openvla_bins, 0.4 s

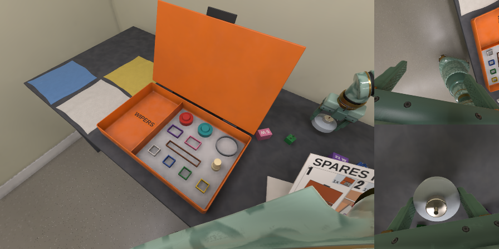R 541 -9 684, 5 52 85, 80 49 -35, 78. L -463 -30 289, 0 58 81, 96 -24 17, 110. Base. Head -17 54. Camera 619, 0 -58 -81

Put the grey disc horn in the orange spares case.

109 115 80 128 128 128 168 128 128 128 128 128 128 255 128 128 128 128 128
